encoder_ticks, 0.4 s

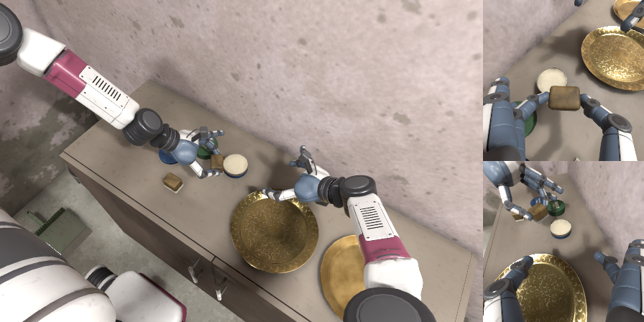R joints 115 43 41 79 -2 -46 -10, 639 -197 122, 14 77 -62, 99 -17 0, 98, tips 0 -58 145, 23 100 131, 0 57 147, -23 102 130. L joints 120 18 41 107 27 15 -4, 596 -11 89, 43 -55 -72, -83 -56 -7, 42, tips 0 32 145, 23 -88 141, 0 -28 146, -23 -83 143. Torso joints 185. Camera 231 -312 837, 46 27 -84, 55 -84 3
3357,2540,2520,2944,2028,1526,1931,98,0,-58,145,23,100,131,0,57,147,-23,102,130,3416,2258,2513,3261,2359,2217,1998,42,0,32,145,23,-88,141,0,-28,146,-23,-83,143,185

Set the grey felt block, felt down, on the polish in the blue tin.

3356,2540,2520,2943,2029,1525,1931,99,0,-59,145,23,103,129,0,57,147,-23,102,129,3413,2249,2512,3247,2362,2212,1999,27,0,17,141,23,-88,141,0,-6,139,-23,-88,140,185
